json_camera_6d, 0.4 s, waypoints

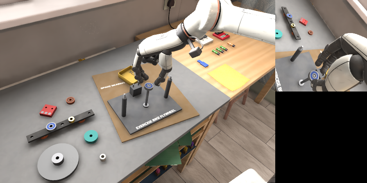R 43 -45 737, -8 71 70, -94 -28 17, 31, tips 22 38 177, 34 96 178, 9 84 178, -14 57 94, -30 55 85. Base. Camera 641, 7 -71 -70
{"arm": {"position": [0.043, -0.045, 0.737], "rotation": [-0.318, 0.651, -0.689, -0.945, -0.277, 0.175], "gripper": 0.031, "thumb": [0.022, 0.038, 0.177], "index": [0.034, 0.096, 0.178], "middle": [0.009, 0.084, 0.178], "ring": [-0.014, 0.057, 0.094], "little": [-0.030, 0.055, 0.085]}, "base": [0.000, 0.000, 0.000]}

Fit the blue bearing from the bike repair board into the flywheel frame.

{"arm": {"position": [0.043, -0.045, 0.738], "rotation": [-0.318, 0.651, -0.689, -0.945, -0.277, 0.175], "gripper": 0.017, "thumb": [0.022, 0.047, 0.177], "index": [0.034, 0.085, 0.179], "middle": [0.009, 0.083, 0.178], "ring": [-0.014, 0.056, 0.094], "little": [-0.030, 0.055, 0.085]}, "base": [0.000, 0.000, 0.000]}
